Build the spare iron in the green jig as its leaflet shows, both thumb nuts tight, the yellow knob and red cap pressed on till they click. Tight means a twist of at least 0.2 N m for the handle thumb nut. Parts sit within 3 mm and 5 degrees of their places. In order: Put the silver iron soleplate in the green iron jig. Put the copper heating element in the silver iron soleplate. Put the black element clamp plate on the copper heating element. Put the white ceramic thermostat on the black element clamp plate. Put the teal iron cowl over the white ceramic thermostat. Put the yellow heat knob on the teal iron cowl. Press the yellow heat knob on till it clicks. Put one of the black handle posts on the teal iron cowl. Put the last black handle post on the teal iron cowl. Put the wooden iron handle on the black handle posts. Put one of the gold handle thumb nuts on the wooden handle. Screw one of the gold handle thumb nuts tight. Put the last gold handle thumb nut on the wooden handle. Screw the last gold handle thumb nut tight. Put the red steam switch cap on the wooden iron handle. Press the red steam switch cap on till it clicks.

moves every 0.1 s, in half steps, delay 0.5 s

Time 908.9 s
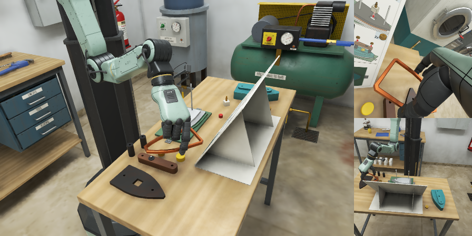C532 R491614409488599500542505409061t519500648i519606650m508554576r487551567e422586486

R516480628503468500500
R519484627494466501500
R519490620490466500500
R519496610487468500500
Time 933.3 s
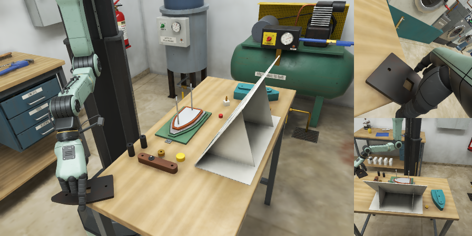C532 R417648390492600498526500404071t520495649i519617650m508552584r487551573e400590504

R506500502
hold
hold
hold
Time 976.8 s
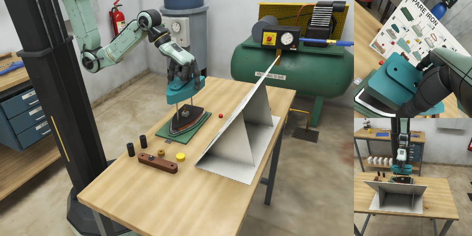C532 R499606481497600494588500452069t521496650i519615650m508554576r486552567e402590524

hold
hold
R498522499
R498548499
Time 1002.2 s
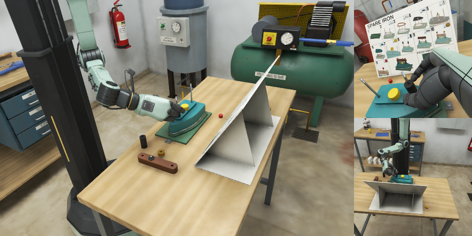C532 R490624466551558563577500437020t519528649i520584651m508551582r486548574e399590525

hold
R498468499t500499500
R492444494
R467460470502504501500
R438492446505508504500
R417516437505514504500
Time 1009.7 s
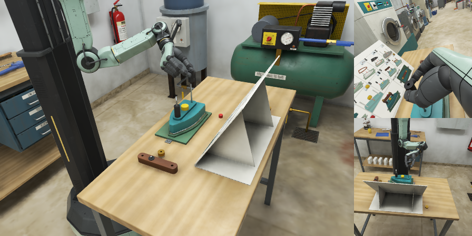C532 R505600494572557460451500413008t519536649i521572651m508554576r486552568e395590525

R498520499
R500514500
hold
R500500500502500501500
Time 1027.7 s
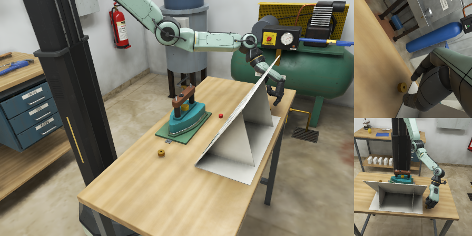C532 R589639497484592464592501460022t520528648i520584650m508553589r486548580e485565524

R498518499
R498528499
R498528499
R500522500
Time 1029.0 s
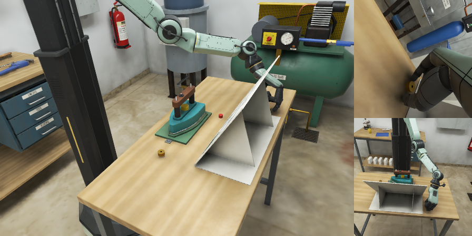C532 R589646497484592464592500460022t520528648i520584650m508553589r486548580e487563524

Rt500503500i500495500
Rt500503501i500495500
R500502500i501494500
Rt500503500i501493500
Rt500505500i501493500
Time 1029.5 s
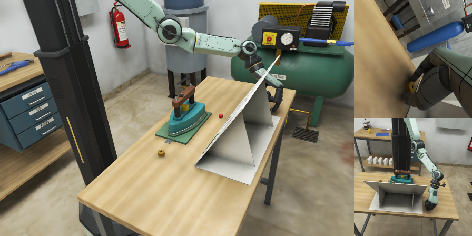C532 R589646497484592464592500460017t519531648i520582650m508553589r486548580e487563524

Rt500502499i500496499
Rt500506498i501493497m500500499r500500499
Rt501510497i502489496m500499496r500500496
Rt501513497i502487496
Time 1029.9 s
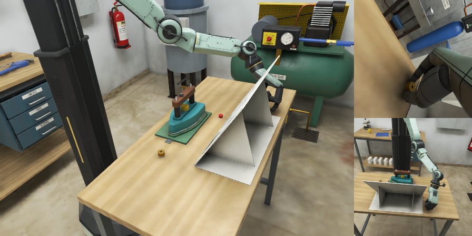C532 R589646497485592464592500460012t519534649i520578651m508553589r486548580e487563524

Rm500500496r500500496
Rm500500496r500500497
R499496502m500500496r500500497
R495472504499500502500t502511497m500500496r500501497
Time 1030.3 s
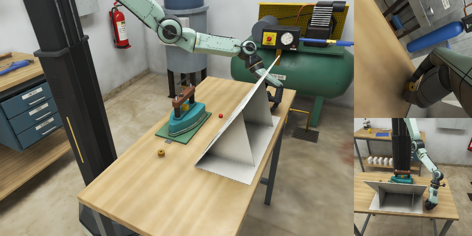C532 R589646497485592464592500460010t519535649i521576650m508553589r486548579e487563524

R491444508497500500500t502508498i501492498m500500496r500501497
R473434522492498501500t502507498i501493498m500500496r500501497
R456438534488498503500t502509498i501492498m500500497r500501497
R443446545482498504500t502511498i501490498m500501497r500501497
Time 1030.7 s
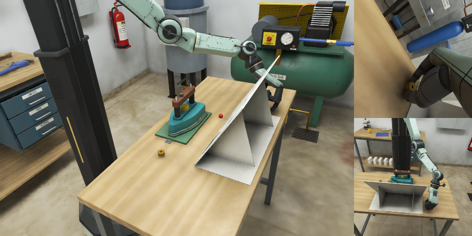C532 R589646497484592464592500460009t519536649i521575650m508552584r486548574e487563524

R430452559479498504500t502512497
R418458568475498506500i502488497m500501498r500501498
R414458570474498505500m500501499r500501499
R412456569474498505500
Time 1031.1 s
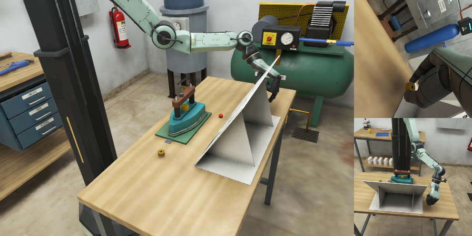C532 R585635501484590460592499461009t519535649i521575650m508552579r486550571e481569526

R411456568474498505500
R412454566474496505500
R413452562476494505500
R424450537485492503500
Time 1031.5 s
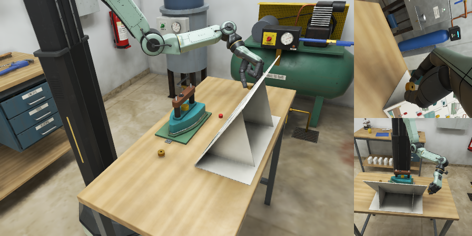C532 R569624513484583446593495464009t519536649i521575651m508554576r486551568e466577532

R453454482503490500500
R481460435518490499500
R499472406527500501500
R510484394532510501500t503512497
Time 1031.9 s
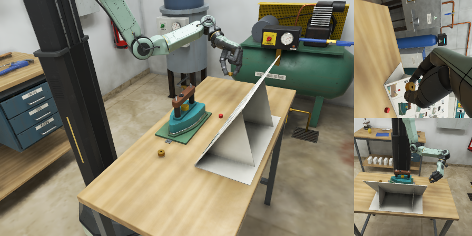C532 R552615526485572433594490468010t519535649i521575650m508554576r486551567e452583537

R514494395533514500500
R515500398532516497500
R511516410527516498500
R507546435520512497500
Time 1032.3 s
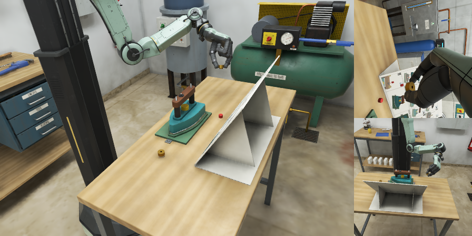C532 R541605524491573432596490475010t519535649i521575650m508554576r486551567e441587533

R503564462511508498500
R501560486
R500542497
R499518502500500497500
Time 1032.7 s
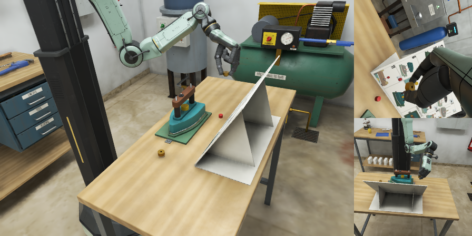C532 R543604502485588454594497465010t520535649i521575650m508554576r486551567e444587526

Rt502510497i501491497
R500500500t502507498i500494498
Rt502506499i500495499m500500502r500500501
R499498502m500499503r500499502
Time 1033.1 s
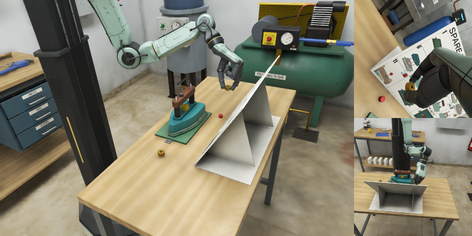C532 R544617493483592464591501459010t520535649i521575650m508554576r486551567e443587522

R499484502t501506499e500484500
R500466500i501494498m500499502r500499502e500466500
R500454500e503456500
R500450500e503458500
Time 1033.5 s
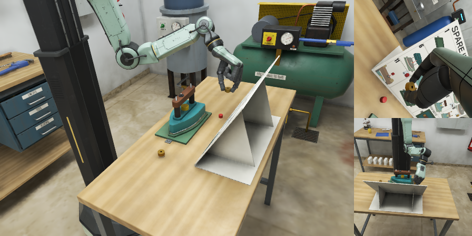C532 R544618493484592465591500459010t520535648i521575650m509554576r486551567e441587522

R500452500e503460500
R500458500e500460500
R500462500e500460500
R500472500e497460500
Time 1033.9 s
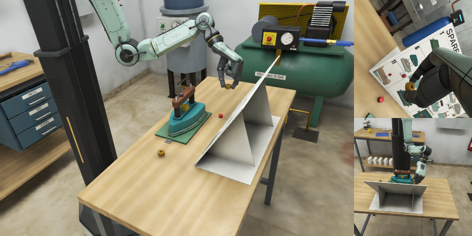C532 R544613493484592464591500459010t521535649i521576651m509553579r486550570e441584522

hold
hold
hold
hold
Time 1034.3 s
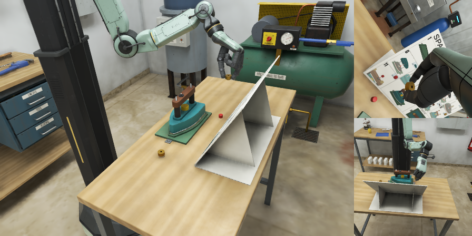C532 R544603493484592464591500459010t521535649i521576650m509553579r486550570e442575522

Rt499505499m500500501
B496500500
B487500500
B475500500
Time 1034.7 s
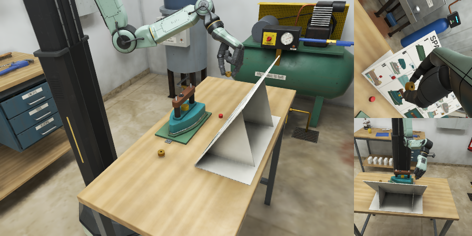C532 R544600493484592464591500459010t521535649i521576650m509553579r486550570e441569522

B464500500
B455500500
B449500500
B446500500
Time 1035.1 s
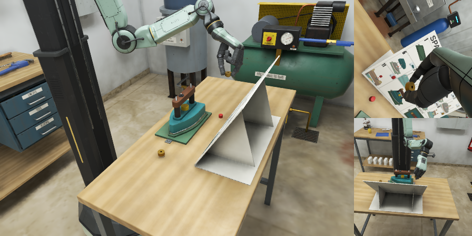C532 R543601493484592464591500459010t520535649i521576650m509553580r486550570e441570522

B446500500
B450500500
B456500501
B465500501
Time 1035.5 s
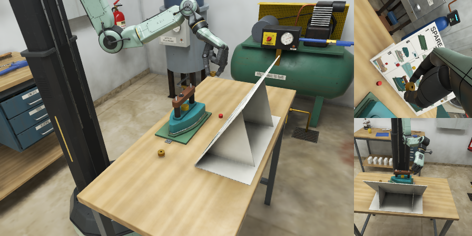C532 R526600496484592464591500459010t519535649i521576650m509553580r486550570e426570525

B476500500
B488500500
hold
hold
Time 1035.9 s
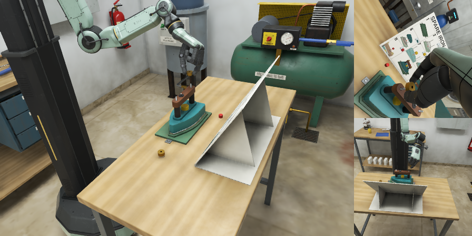C532 R506600500484592464591500459010t519535649i521576650m509553580r486550570e403570530

hold
hold
Rt502506499
hold
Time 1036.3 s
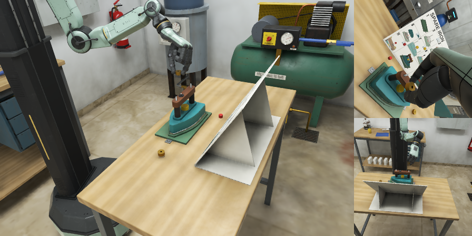C532 R494600502484592464591499459010t519535649i521576650m509553580r486550570e392570532

hold
R520500487
R539500475
R551502466500502500500t500507498
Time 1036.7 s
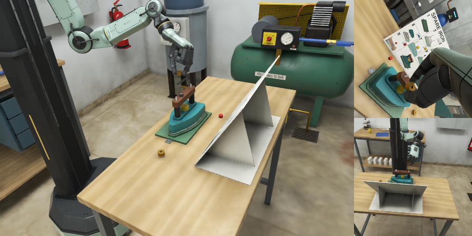C532 R495600502484592464591500459010t519535649i521576650m509553580r486550570e392570532

R552508464t500508498i501493498m500501499
R535518477t500509498i501491498m500501498r500501499
R512526491t501510498i502490498m500501497r500501498
R500518500t501511497i501489497
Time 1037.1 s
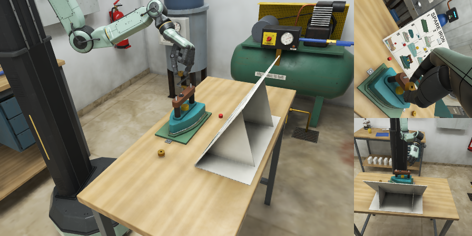C532 R498600501484592464591500459010t520535649i521576650m509553580r486550570e394569531

Rt501510497i501490497r500501498
Rt501506498i500494498
Ri501495499m500500501r500500501
R500500500t502506499m500499502r500499502
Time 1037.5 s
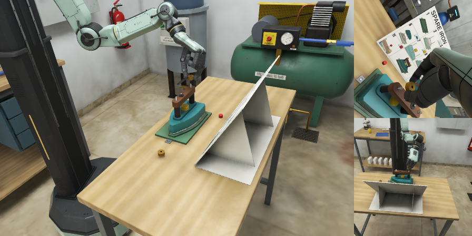C532 R507603494483592465591501458010t520535649i521575650m509554578r486551570e403566529

R500506500
R497512500498500499500r500499502
R497514500
R500514500
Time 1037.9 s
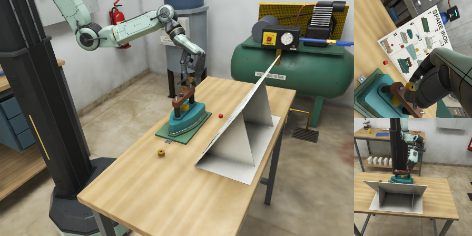C532 R506605495483592464591500458010t519535649i521575650m509554577r486552568e403567530

R500514500
R500514500
R500508500
hold
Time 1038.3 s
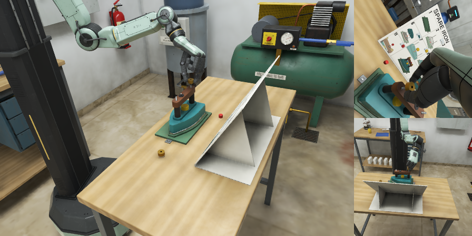C532 R506607495484592464591499458010t520535649i521576650m509553579r486551570e402567530

hold
hold
hold
hold
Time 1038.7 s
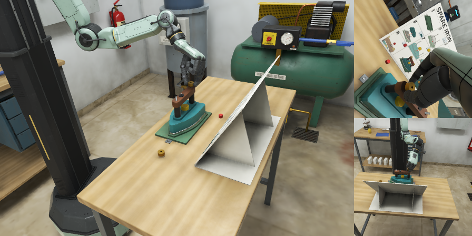C532 R507610494484592464591499458010t520535649i521575650m509553579r486550571e401567530

R499502502
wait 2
R500502500t500504499i500495499m500500501
Rt500501500i500498500
Rt500499500i500501500m500500499
Rm500500499
Rt500499500i500501500
Rt500499500i500501500
Rt501497500i500503500
Rt500493500i499507499m500500502r500499503
Rm499500506r500499505
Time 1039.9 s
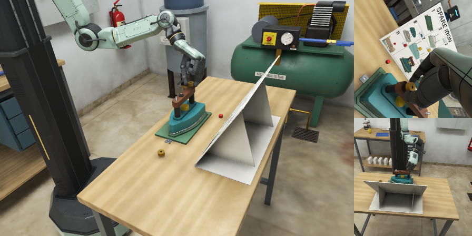C532 R506610495484592464591499458010t520535649i521576651m509553579r486550571e401567530

Rt499497500m499499508r500499506
Rm499500507r500499505
R500496500m500500505r500499504
R500484500501498498500
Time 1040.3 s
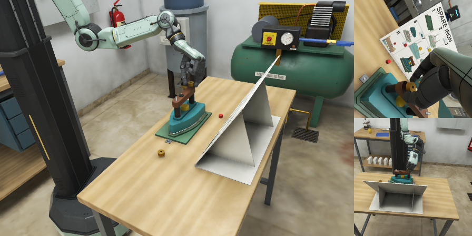C532 R506610495484592464591499458013t520533649i521578651m509553578r486550571e401567530

R500474500503494500500m500500502
R497476498507484498500
R497482498512476497500
R495486496515472497500m500501501
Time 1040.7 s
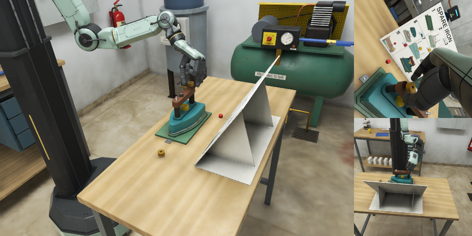C532 R506610495484592464591499458021t519528649i520585650m508552586r486549577e401567530

R497486498515472497500
R497488498512476497500
R498490499510480497500
R500494500506488499500
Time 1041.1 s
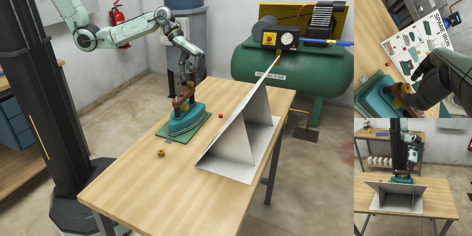C532 R506606495488593466594500466021t519528649i520585650m508552589r486548579e400567529

hold
hold
hold
Rt500499500i500501501m500500501
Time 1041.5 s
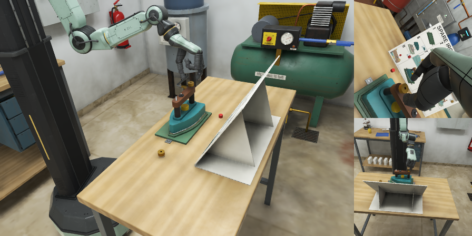C532 R506603494496597474599500485021t519528649i520585650m508553589r486548579e396568526

Rt500490502i501511502m499501511
Rt500476502i504523502m498517541
Rt500466499i508533499m498542555
Rt501469497i509528498m499567546
Ri507518497m502551520
Rt500491498m502531502
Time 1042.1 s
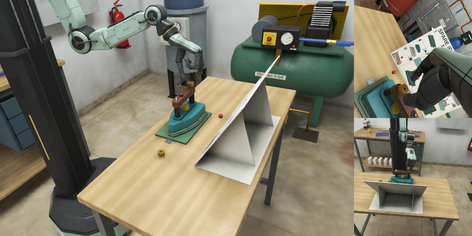C532 R506602495497597476599500489021t519528649i520585650m508553589r486548579e396568526

Rm502514499
hold
hold
R500500500503490500500t500503501i500496501m500492500
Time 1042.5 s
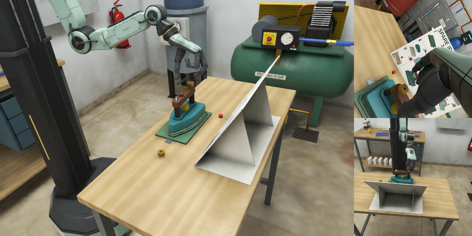C532 R506602495497597476599500488090t519496649i527618651m506591646r486548579e396568526

R498500499503478500500t500507501i500493501m500488500
R497500498503468500500t500510501i500490500m500488500
R498500499504460501500t500511500i500490500m500490500
R500500497507456500500t500510500i500490500m500490500
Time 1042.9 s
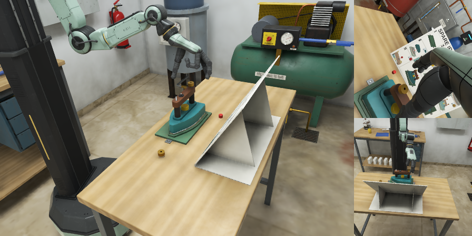C532 R506602495497597476599500488115t520487647i531626649m508625650r486548579e396568526

R500500497507454500500t500510500i500490500m500489500
R500500497506454502500t500511500i500489500m500489500
R500498497508454503500t500511500i500489500m500489500
R500498497506454505500t500511500i500489500m500489500
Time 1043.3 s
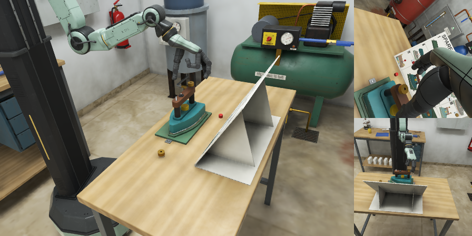C532 R506602495501597477600500504103t520494649i530618650m508615650r486548579e396569524

R500500497506454505500t500510500i500489500m500489500
R500500497506454505500t500510500i500489500m500489500
R500500497506456505500t500509500i500489500m500495500
R500500497505456506500t500509500i500495500m500495500
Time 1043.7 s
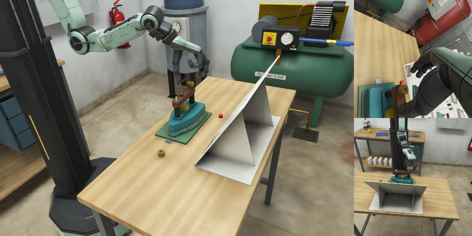C532 R506602494507598482593500538078t520507649i530605650m508602650r486548579e399567520

R498500499504454505500t500498500i500499500m500499500
R501498498504454505500t500505499i500496499m500494499r500500499
R501500498502454507500t500501500i500498500m500499500r500500501
R501500498502454507500t500505500
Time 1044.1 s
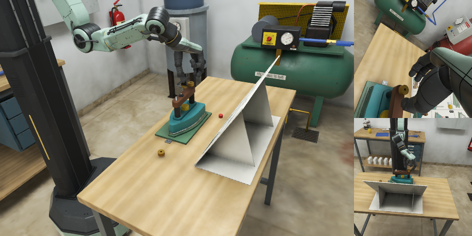C532 R506602494510599490573500568051t520519649i530591650m508588650r486548579e407563513

R500498500501456508500t500508499i500497500m500497500r500500499
R501498498501456508500t500501500i501500500m500501500r500501500
R503498500501456506500t500500501i500501500r500501500
R502500501501460506500t500497500i500502500r500500501
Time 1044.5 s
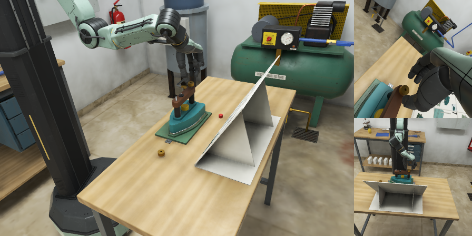C532 R506602494509600496545500589041t519524649i530585650m508584650r486548579e417557507

R500502500498466506500t500499500
R500506500499476504500
R500508500500484503500
R500506500499492502500
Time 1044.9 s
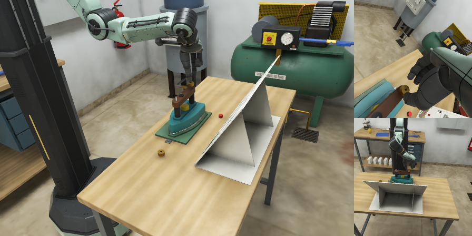C532 R506602494504600500512500599030t520532648i531582650m508581649r486548579e428548502

hold
hold
hold
R498522499
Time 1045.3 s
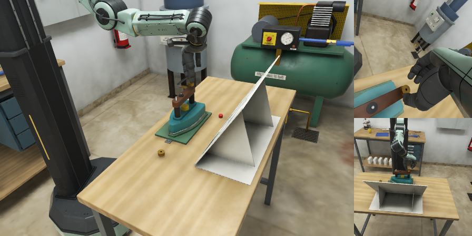C532 R506603494501600500486500599035t519529648i531583650m508583650r486548580e437540500

R498540499t500502500i500499500m500499500
R498530499t500505500i500495500m500495500
Rt500508500i500492500m500492500
Rt500503500i500496500m500497500
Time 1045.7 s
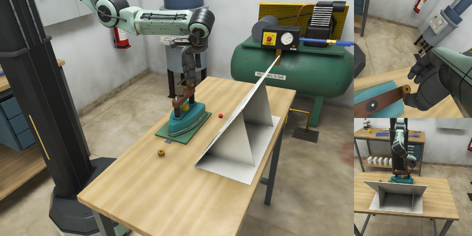C532 R506604494500600500482500598035t519529648i531583650m508583650r486548580e439538500

Rt500507498i500497499m500498499r500500499
R500500500t501516496i499494498m500494498r500500496
Rt502525492i498489497m499488496
Rt503525492i498489497m499489496r500500496
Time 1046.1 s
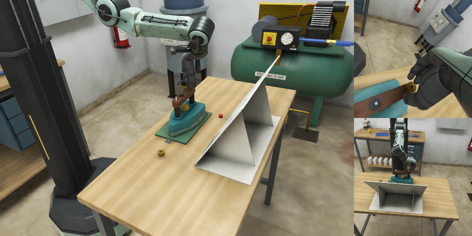C532 R506610494500600500482500598030t520532648i531581650m508581650r486548580e439537500

Rt502524491i499490497m499489496r500500497
Rm500490496r500500497
Rr500501497
Rr500501497
